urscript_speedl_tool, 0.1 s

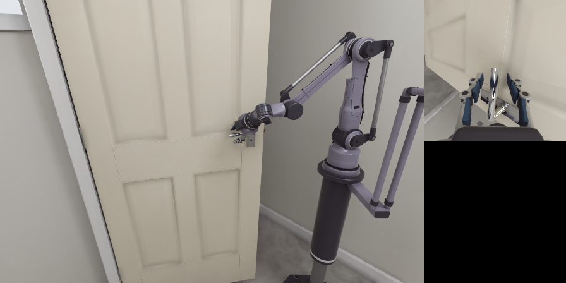R 89 361 927, -33 61 72, -19 -79 59, 50. Camera 1382, -1 39 92, 100 3 0

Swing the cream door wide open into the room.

speedl(in_tool([-0.089, 0.003, -0.206, 0.86, 0.26, -0.28]), a=5)
rq_move(175)
